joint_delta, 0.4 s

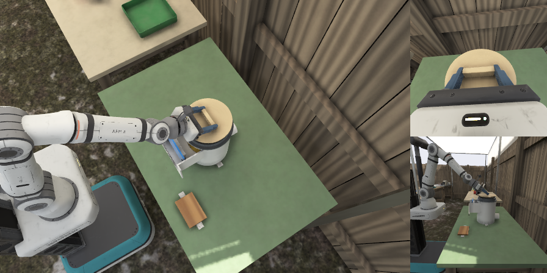R joints 10 15 119 -49 -14 42, 672 -66 289, 83 4 -55, 5 -100 -1, 70. Torso joints 451. Camera 448 -445 1237, 18 32 -93, 87 -49 0

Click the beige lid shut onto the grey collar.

R498509511560487440487
